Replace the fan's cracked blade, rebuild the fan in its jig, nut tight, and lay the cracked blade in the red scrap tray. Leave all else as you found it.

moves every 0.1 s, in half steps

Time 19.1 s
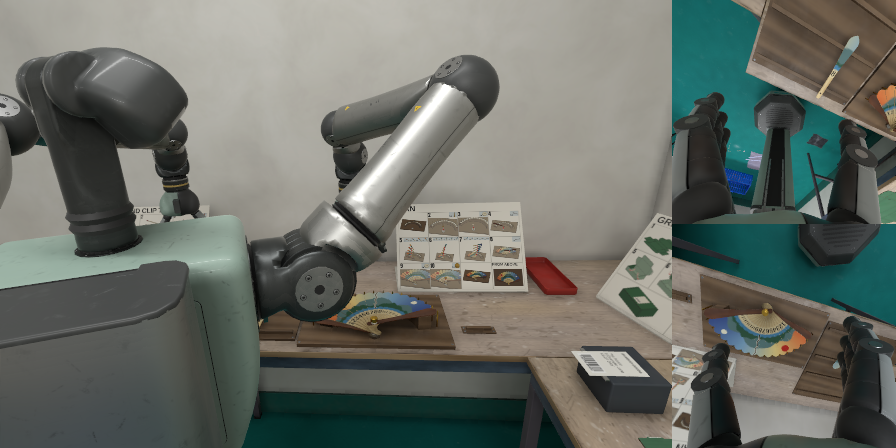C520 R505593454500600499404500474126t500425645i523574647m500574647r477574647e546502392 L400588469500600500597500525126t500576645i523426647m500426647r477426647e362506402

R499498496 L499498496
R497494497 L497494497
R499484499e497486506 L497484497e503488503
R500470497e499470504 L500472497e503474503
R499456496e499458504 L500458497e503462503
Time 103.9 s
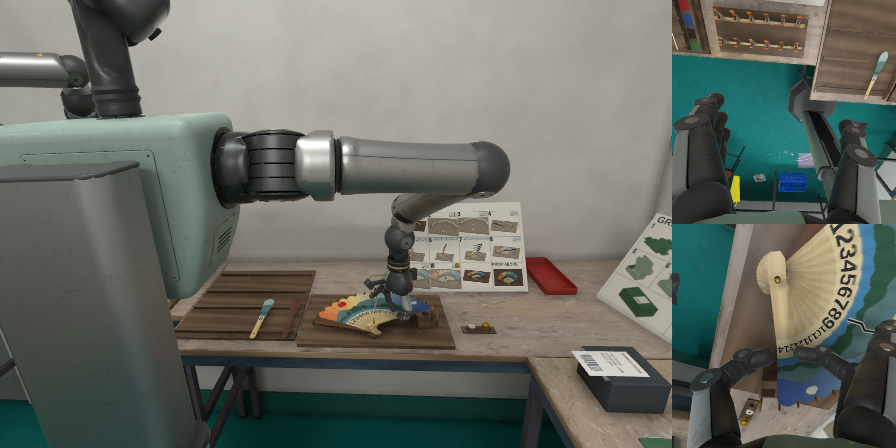C520 R533647468498600504461495592020t500480629i523601631m500518631r477603629e560535407 L335554498500600499599500489126t500576645i523426647m500426647r477426647e291478439

hold
hold
hold
R497498500e500494508
hold
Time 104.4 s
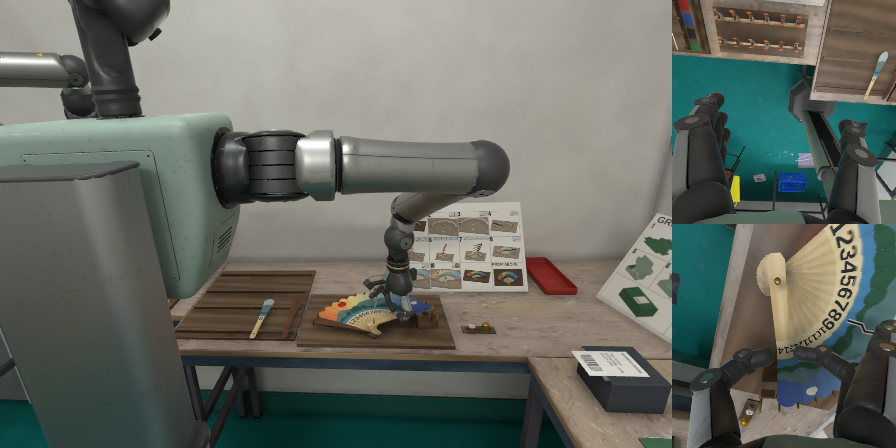C520 R532647469498600504461495592020t500480629i523601631m500518631r477603629e560535408 L335554498500600499599500489126t500576645i523426647m500426647r477426647e291479439

R497498500
hold
hold
R499500499
R499504496500502500500
R499506496
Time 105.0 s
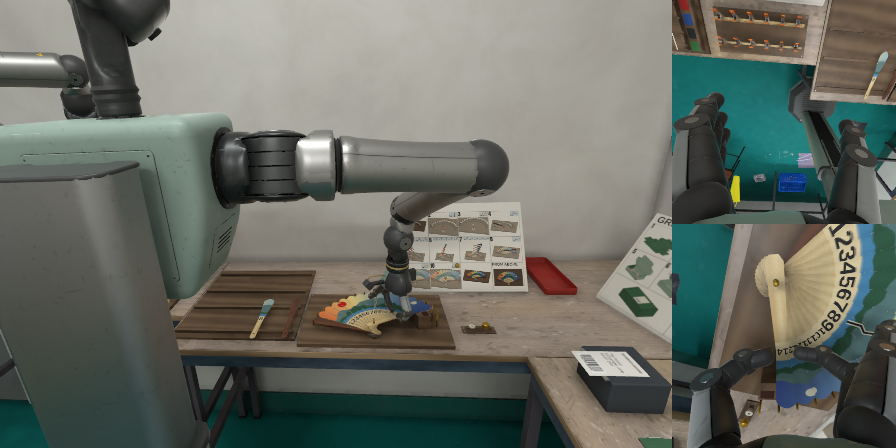C520 R532648468498600504461495592020t500480629i523601631m500518631r477603629e560535408 L335554498500600500599500489126t500576645i523426647m500426647r477426647e291478439

R500508497
R500508497
R500508497
R500498497
hold
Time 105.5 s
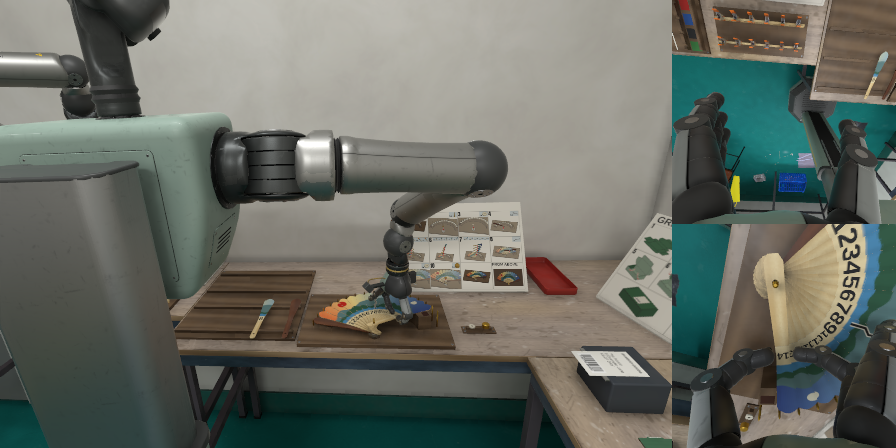C520 R532649468498600504461495592019t500480629i523601631m500517630r477603629e560535409 L335554498500600500599500489126t500576645i523426647m500426647r477426647e291478439

hold
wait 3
Rt500502500i500502498m500498500
Rt500505500m500495500
hold
Rt500504500m500495500
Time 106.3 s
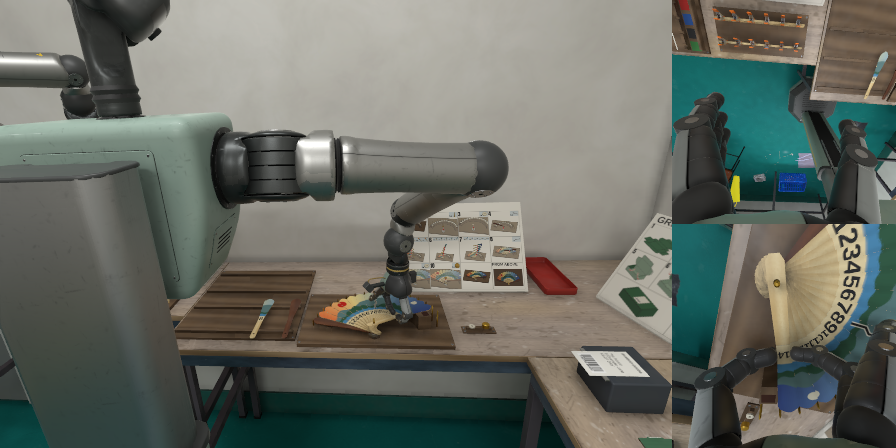C520 R532649468498600504461495592012t500484629i523600632m500513630r477603629e560535409 L335554498500600499599500489126t500576645i523426647m500426647r477426647e291478439

Rt500503500m500495500
Rt500503500m500495500
Rt500499499m500499499r500499501
Rt500501499i500500499m500497498r500495504
R500496497i500498502r500494505
R499484499t500502499i500497502m500496498r500494505
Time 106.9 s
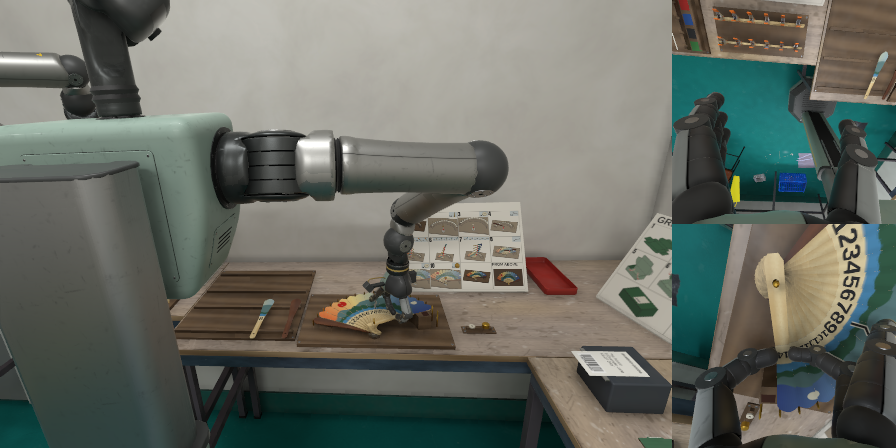C520 R532649468498600504461495592009t500485629i523597634m500512630r477599632e560535409 L335554498500600499599500489126t500576645i523426647m500426647r477426647e291479439

R499472499i500498501r500494505
R499466499i500499501r500494505
R489466500500498500500i500495503r500495504
R460470505500488500500r500498501
R429480511500476500500i500497502r500501499
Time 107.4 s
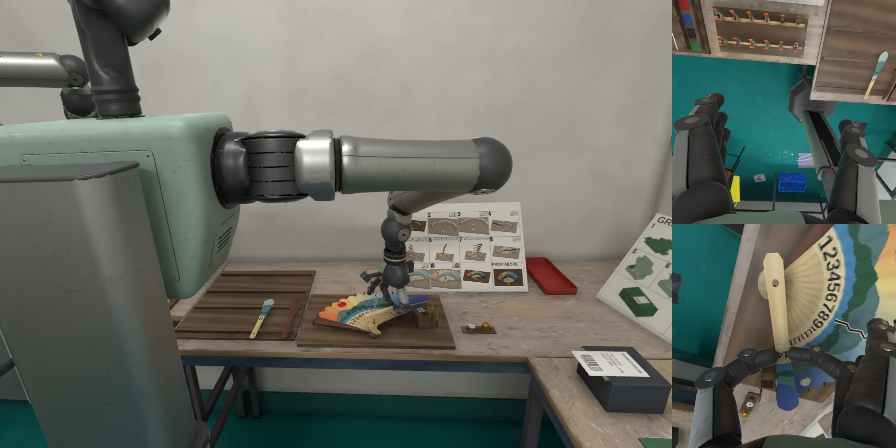C520 R529641469497600505458495591009t500485629i523592638m500511630r477592638e560534407 L336554498500600500599500489126t500576645i523426647m500426647r477426647e291478439

R402490515499466499500i500497502r500500499
R387496519499460499500r500498501
R380498520499456499500r500496502e469514600
R380498517499456499500e461510606
R378498519500458500500e450512608
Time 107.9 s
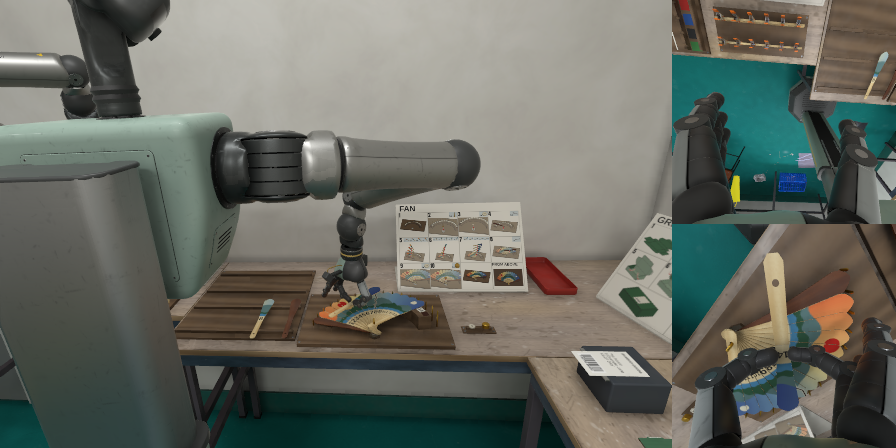C520 R499640474497600503428496569009t500485629i523589639m500511630r477589639e554537430 L335554498500600499599500489126t500576645i523426647m500426647r477426647e291478439

R380500517500458500500
R381498519500458500500
R381498519500458500500
R381498519499458499500
R382502520499458499500e400508593
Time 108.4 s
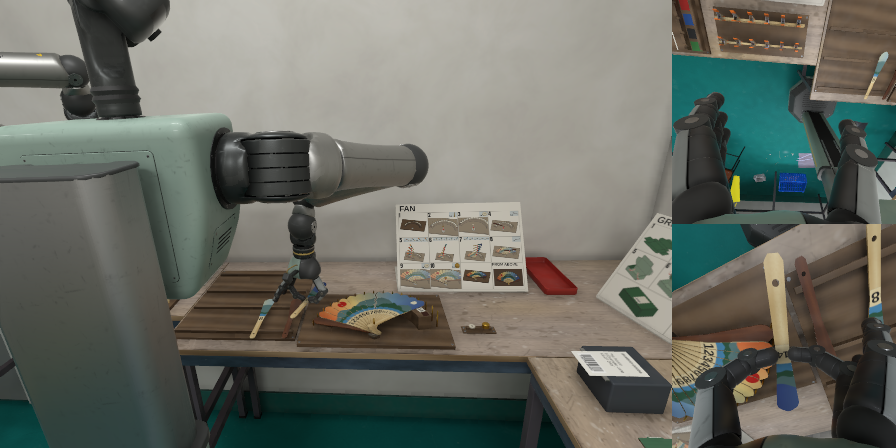C520 R467640479497600501407497536009t500485629i523589639m500511630r477588639e534542458 L335554498500600500599500489126t500576645i523426647m500426647r477426647e291479439

R385508520500458500500e396510580
R401520516501464499500e403508564
R435546508500476500500e429520539
R472560503501488501500e460532514
R493558499
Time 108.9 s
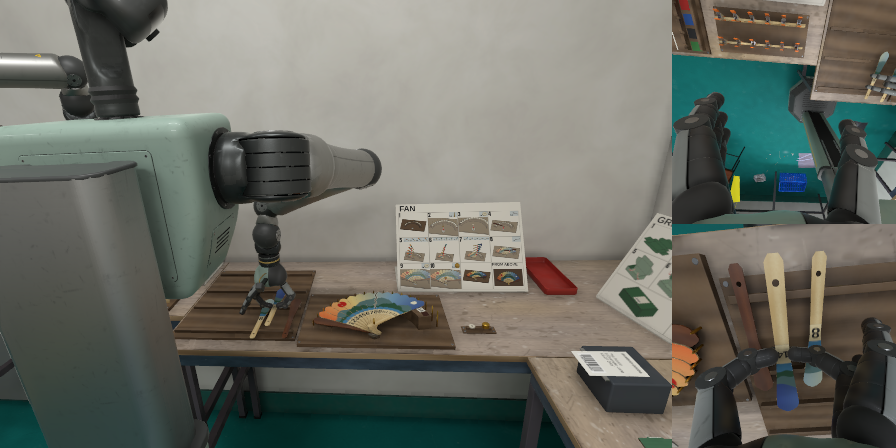C520 R445649483498600500400498509009t500485629i523589639m500511630r477588639e513546472 L335555498500600499599500489126t500576645i523426647m500426647r477426647e291479439

R503546497
R504524499
hold
hold
hold
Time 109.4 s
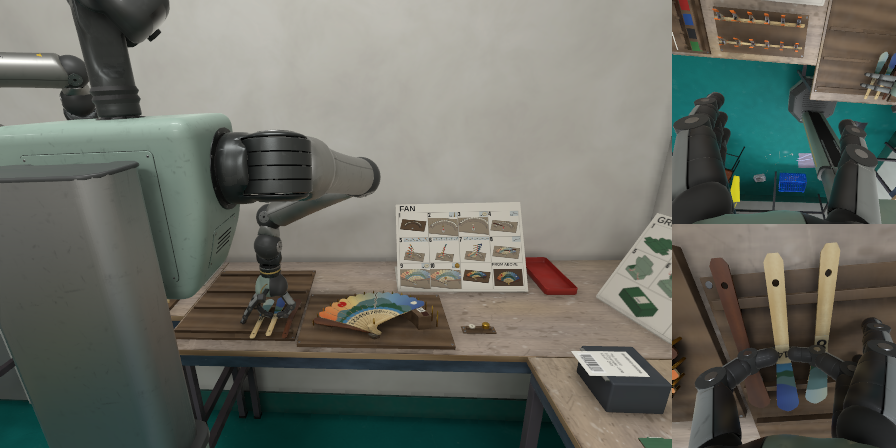C520 R445656483497600500400497509009t500485629i523589639m500511630r477588639e512550472 L335554498500600500599500489126t500576645i523426647m500426647r477426647e291479439

hold
hold
R506498497
hold
hold
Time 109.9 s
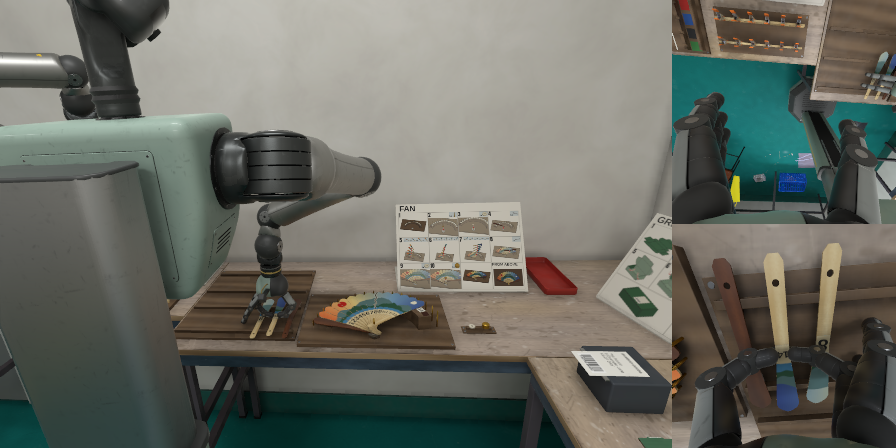C520 R445656483497600500400497509009t500485629i523589639m500511630r477588639e513550471 L335554498500600499599500489126t500576645i523426647m500426647r477426647e291479439

hold
R501502499
R500506497
R500508497
R500508497
R500508497
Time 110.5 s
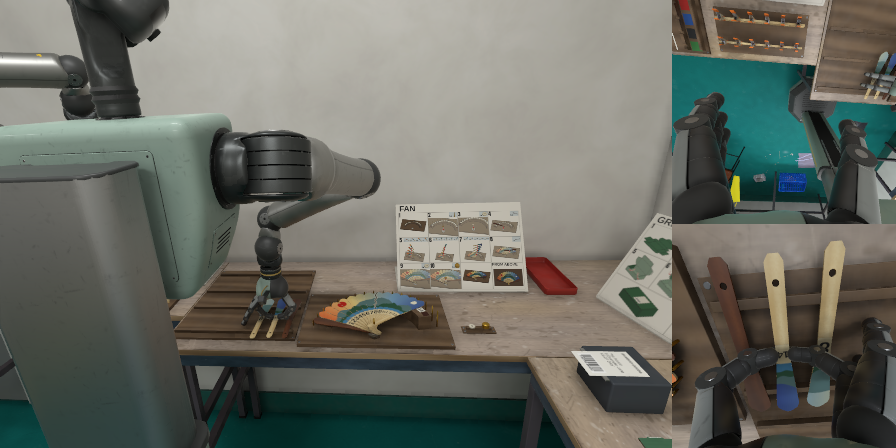C520 R445657483497600500400497509009t500485629i523589639m500511630r477588639e512551471 L335554498500600499599500489126t500576645i523426647m500426647r477426647e291479439

R500508497
R501498499
hold
R501498499
hold
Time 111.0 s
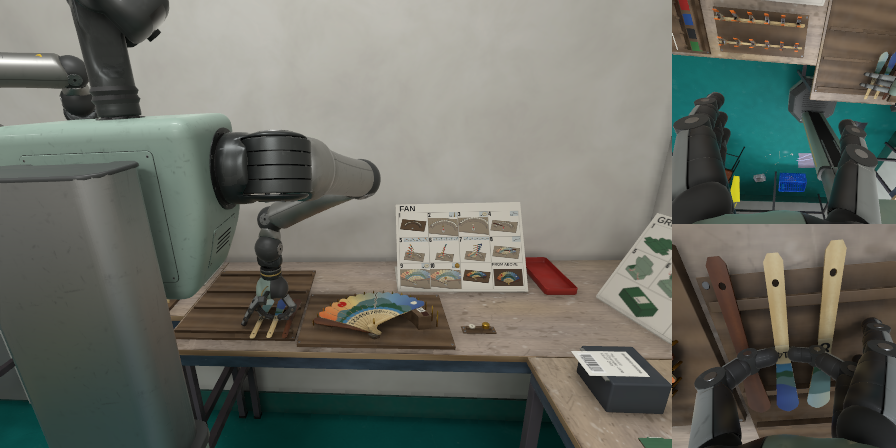C520 R445657483497600500400497509009t500485629i523589639m500511630r477588639e512551471 L335554498500600499599500489126t500576645i523426647m500426647r477426647e291479439

hold
hold
Rt500501499m500498499
Rt500501500m500499500
R501500499t500499500m500501500
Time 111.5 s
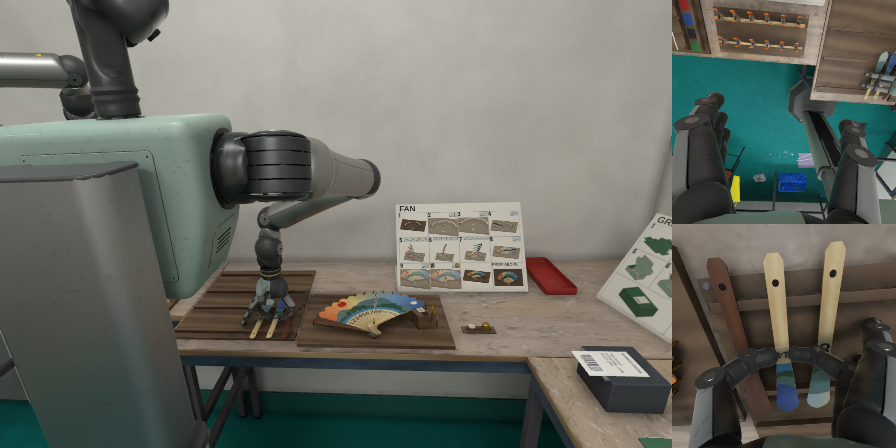C520 R445657483497600500400497509009t500485628i523589639m500511630r477588639e512551471 L335554498500600500599500489126t500576645i523426647m500426647r477426647e291479439

hold
Rt500498500m500502500
Rt500498500m500502500
Rt500496500i500506496m500505500r500506496
Rt500498500i500509493r500509494
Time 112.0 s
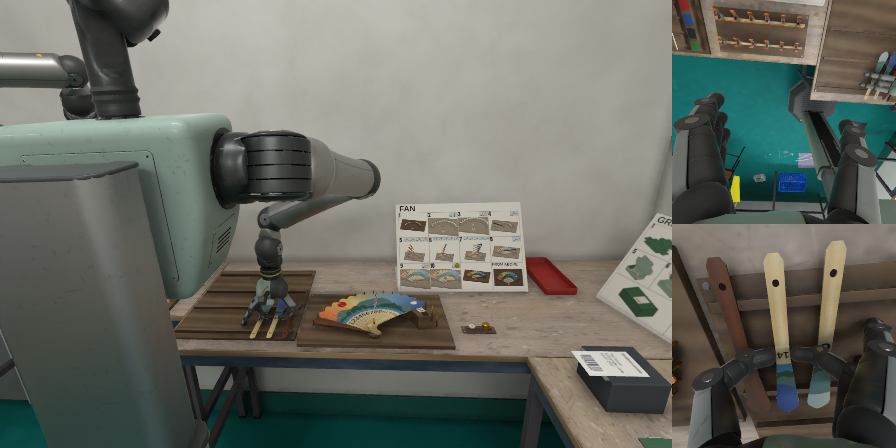C520 R445657483497600500400497509016t500482629i523592638m500515630r477591637e512551471 L335554498500600499599500489126t500576645i523426647m500426647r477426647e291479439

Ri500510492r500509494
Ri500508494r500507495
Ri500505496r500506495
Ri500503498
hold
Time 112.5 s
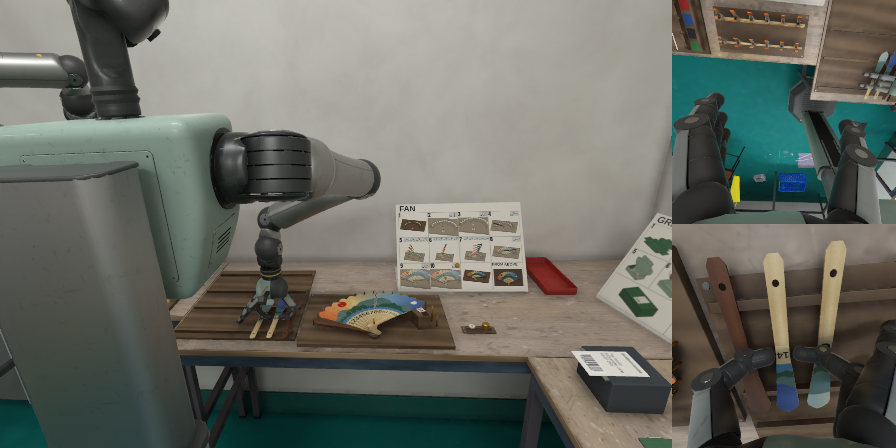C520 R445657483497600500400497509018t500481629i523602630m500517630r477601630e512551471 L335554498500600499599500489126t500576645i523426647m500426647r477426647e291479439

Ri500501499
hold
R500490497
R500470497i500503497
R503448497
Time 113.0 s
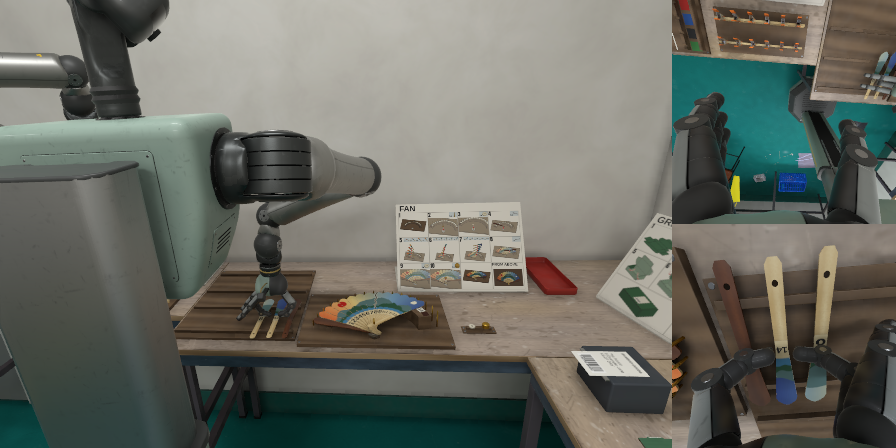C520 R445655483497600500400497509018t500481629i523600632m500517630r477602629e513550471 L335554498500600499599500489126t500576645i523426647m500426647r477426647e291479439

R509428497500502500500
R528428495500510500500
R565450489500520500500i500503497
R598474482500528500500e584474448
R613490481499532501500e591480433
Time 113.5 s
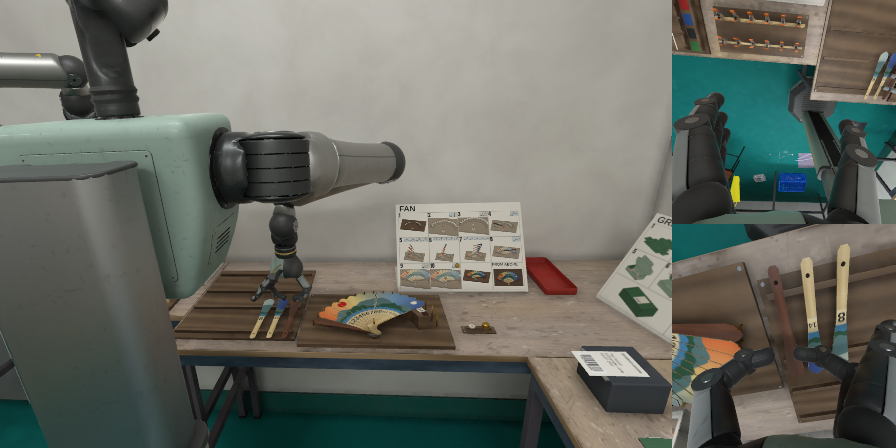C520 R460640481497600501403497525018t500481629i523601631m500517630r477602629e526541465 L335554498500600499599500489126t500576645i523426647m500426647r477426647e291479439

R613498481499534501500e590486423
R616500481500536500500
R616498481500536500500
R613500481501534501500
R613500481501534501500
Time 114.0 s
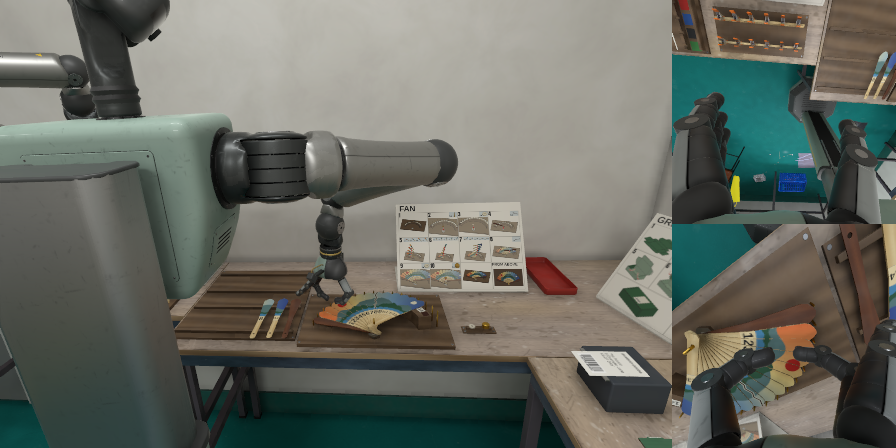C520 R491640476496600503417495555018t500481629i523600631m500517630r477602629e548538440 L335554498500600499599500489126t500576645i523426647m500426647r477426647e291479439

R616498481500534500500
R613498481500534500500
R615500483500536500500
R612504483501534501500
R602512484503530500500
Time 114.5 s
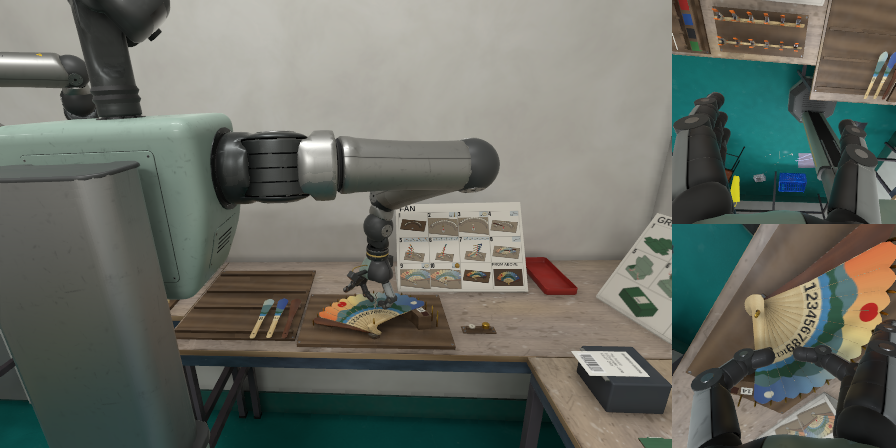C520 R522641472496600504438495579018t500481629i523600631m500517630r477602629e559535415 L335554498500600499599500489126t500576645i523426647m500426647r477426647e291479439

R582524487501526499500
R545536492500514500500e501502493
R517532497500504500500e499502510
R504516499
hold
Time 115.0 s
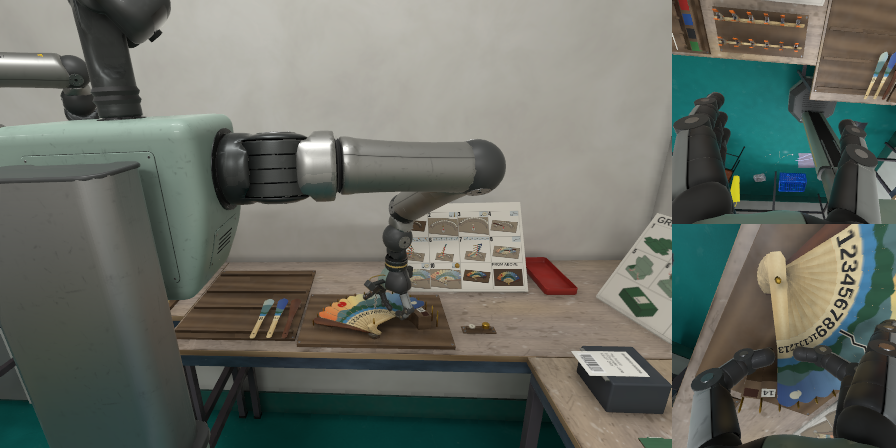C520 R531648471497600504446495584018t500481629i523600631m500517630r477602629e559535411 L335554498500600499599500489126t500576645i523426647m500426647r477426647e291479439

R497498497
hold
hold
hold
R496498501
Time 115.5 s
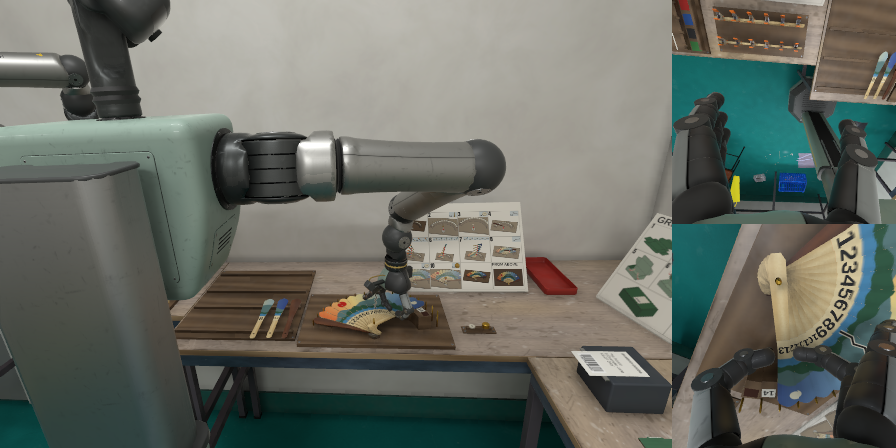C520 R531648471497600504446495584018t500481629i523600631m500517630r477602629e559535411 L335554498500600500599500489126t500576645i523426647m500426647r477426647e291479439

hold
hold
hold
R499500496500502500500
R499504496
R500508497500502500500
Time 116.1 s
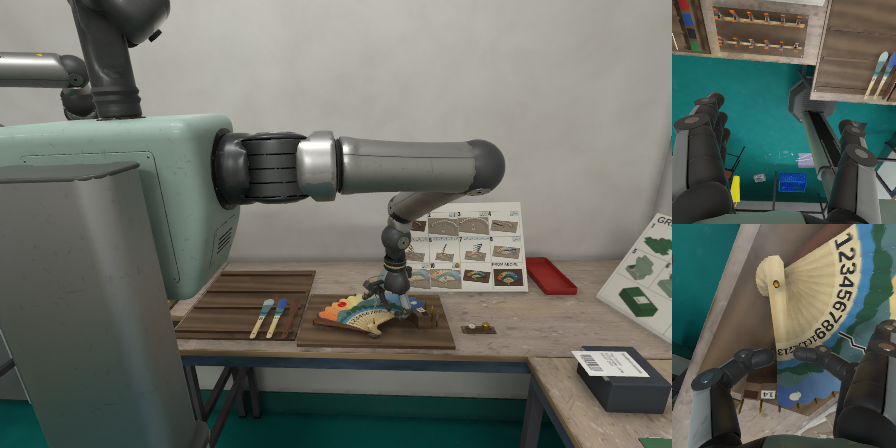C520 R531648471497600504446495584018t500481629i523600631m500517630r477602629e559535411 L335554498500600500599500489126t500576645i523426647m500426647r477426647e291479439

R500508497
R500508497
R500508497
R499498499
R500496497
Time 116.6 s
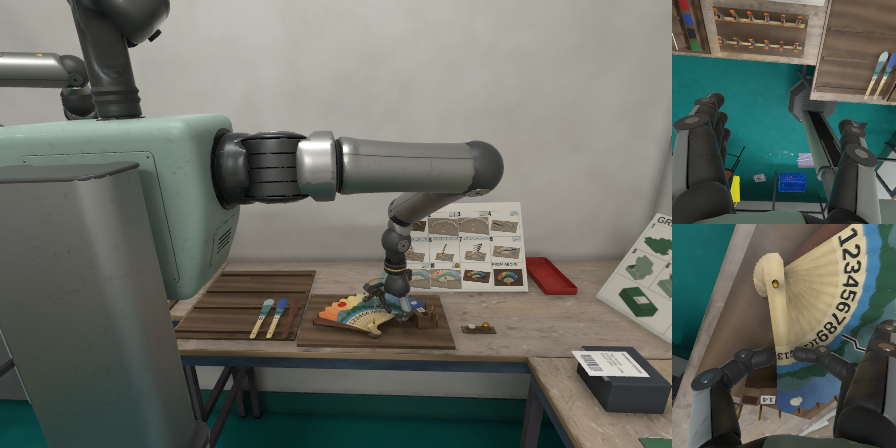C520 R531650471497600504447495585018t500481629i523600631m500517629r477602629e559536412 L335554498500600500599500489126t500576645i523426647m500426647r477426647e291479439

Rm500501501
hold
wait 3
Ri500502498
Rt500504500m500496500
Rt500505500m500495500
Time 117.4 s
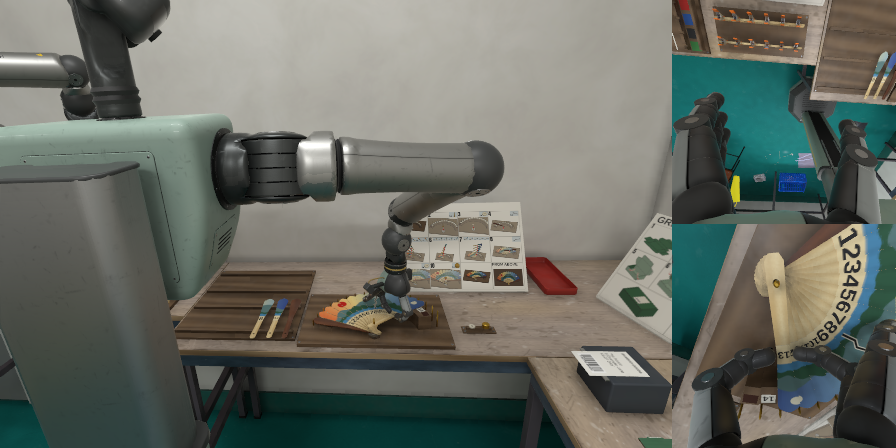C520 R531650471497600504447495585016t500483629i523600632m500516630r477602629e559536412 L335554498500600499599500489126t500576645i523426647m500426647r477426647e291479439

hold
Rt500504500m500495500
Rm500495500
Rt500499500m500499500
Rt500500499i500501499m500497498r500497502
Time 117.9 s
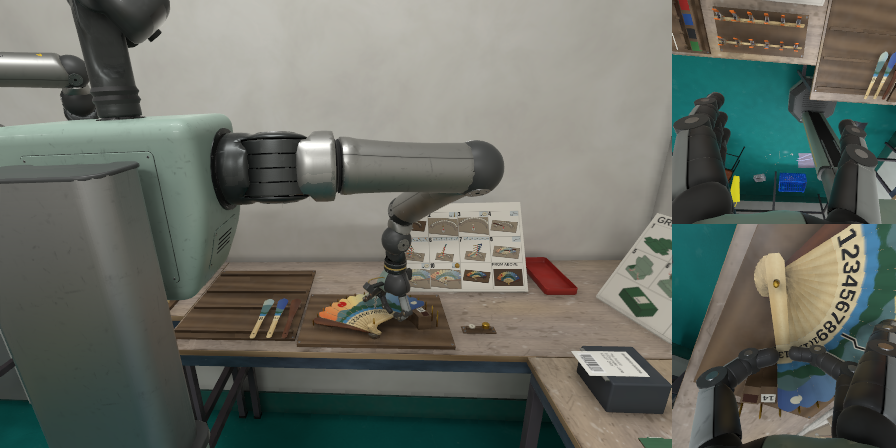C520 R531650471497600504447495585009t500485629i523600632m500512631r477602629e559536412 L335554498500600500599500489126t500576645i523426647m500426647r477426647e291479439

Ri500499501r500496504
R500492497t500502499i500498502m500496498r500496504
R499480496i500498502r500495504
R497470497i500498502r500494504
R499468499i500498502r500495504
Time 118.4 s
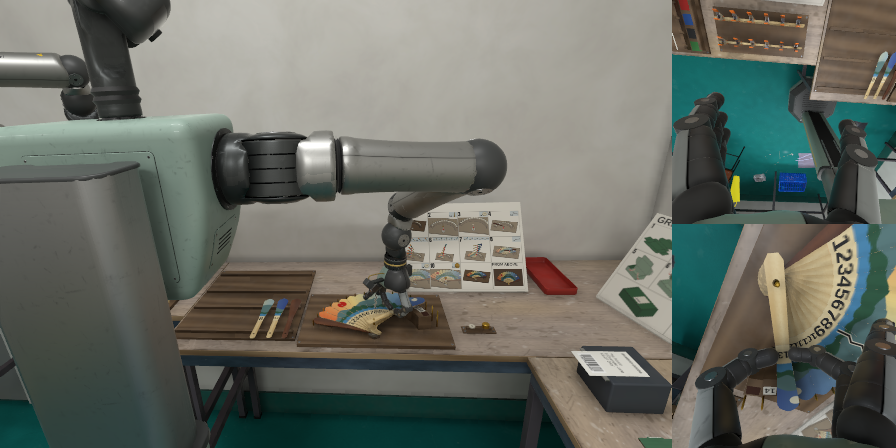C520 R531646471497600504447495585009t500485629i523596635m500512630r477594636e560535410 L335554498500600499599500489126t500576645i523426647m500426647r477426647e291479439

R484468501500496500500r500494504
R465470504500492500500
R435478508500486500500r500497502
R404488513499478499500
R385496515499472499500i500501499r500499501
